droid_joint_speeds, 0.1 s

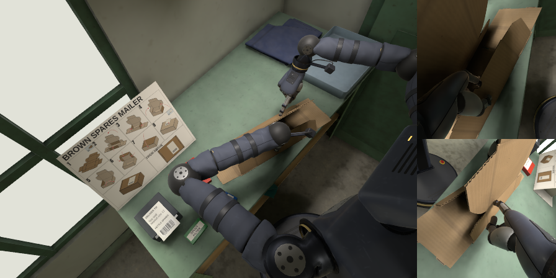R joints 95 37 -95 79 113 -80 -65, 563 -175 879, 8 -27 -96, -25 93 -28, 0, tips 26 84 87, 33 143 96, 5 40 64, -10 38 59, -21 38 54. L joints 87 27 -92 121 64 -80 70, 412 9 836, -22 10 -97, -88 42 24, 24, tips 19 -52 119, 20 -66 124, 0 -116 128, -13 -50 121, -27 -54 109. Torso joints 575. Camera 69 321 1712, 51 -11 -86, -43 -89 -14

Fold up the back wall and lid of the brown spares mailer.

[-0.35, -0.06, 0.31, -0.61, 0.45, -0.02, -0.53, 1.00, 0.000, 0.000, 0.000, -0.043, -0.007, 0.011, 0.000, 0.000, 0.000, 0.000, 0.000, 0.000, 0.000, 0.000, 0.000, 0.00, 0.01, 0.00, 0.00, 0.00, 0.00, 0.00, 0.90, 0.000, 0.000, 0.000, 0.000, 0.000, 0.000, 0.000, 0.000, 0.000, 0.000, 0.000, 0.000, 0.000, 0.000, 0.000, 0.000]
